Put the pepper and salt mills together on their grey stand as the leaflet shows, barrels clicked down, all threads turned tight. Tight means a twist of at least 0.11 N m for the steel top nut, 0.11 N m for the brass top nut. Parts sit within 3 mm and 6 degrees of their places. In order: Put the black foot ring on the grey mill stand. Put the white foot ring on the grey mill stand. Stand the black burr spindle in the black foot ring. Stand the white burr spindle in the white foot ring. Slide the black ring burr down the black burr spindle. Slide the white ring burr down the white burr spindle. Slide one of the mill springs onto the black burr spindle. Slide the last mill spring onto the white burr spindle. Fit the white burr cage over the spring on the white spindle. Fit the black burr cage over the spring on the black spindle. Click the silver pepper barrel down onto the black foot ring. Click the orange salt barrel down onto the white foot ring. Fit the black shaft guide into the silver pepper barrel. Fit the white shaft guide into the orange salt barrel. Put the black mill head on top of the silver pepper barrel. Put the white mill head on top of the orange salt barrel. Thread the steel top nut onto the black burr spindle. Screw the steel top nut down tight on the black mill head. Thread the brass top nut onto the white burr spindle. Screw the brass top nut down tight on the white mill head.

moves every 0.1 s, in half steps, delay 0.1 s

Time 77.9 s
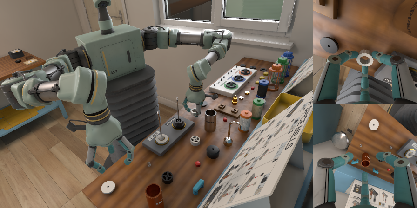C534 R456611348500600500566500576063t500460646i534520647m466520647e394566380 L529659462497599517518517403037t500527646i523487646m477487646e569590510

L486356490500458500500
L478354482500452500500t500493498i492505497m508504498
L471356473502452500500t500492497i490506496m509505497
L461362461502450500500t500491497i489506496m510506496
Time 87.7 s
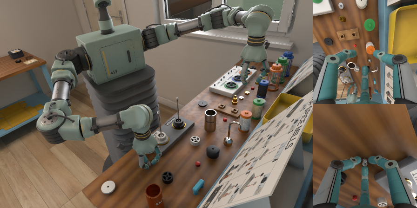C534 R473665389500600500536500593021t500481646i516509647m484509647e402603382 L584611444500600500594500465047t500532647i527484647m472484647e567562512

Rt500505500i495497500m505497500
Rt500505500i495497500m505497500
Rt500505500i495497500m505497500
Rt500501500i499499499m501499499
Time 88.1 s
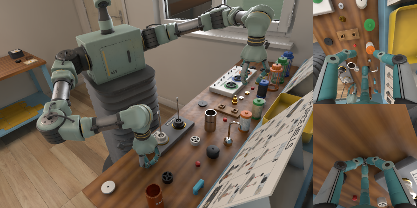C534 R473665389500600500536500593010t500487647i511506647m489506647e402603382 L584611444500600500594500465047t500532647i527484647m472484647e567562512

Rt500503498i495497497m505497497
Rt500506496i491495494m509495494
R496494500t500509495i488493493m512493493
R498474502
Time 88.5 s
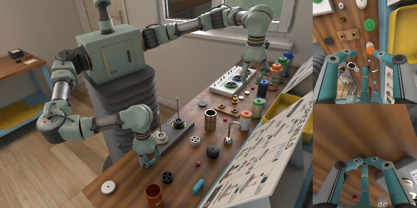C534 R473665389500600500536500593007t500488646i510506646m490506646e402603382 L584611444500600500594500465047t500532647i527484647m472484647e567562512

R498448502500498500500m510494494
R502414506500490500500i490494494
R506388512500480500500
R514372524500472500500
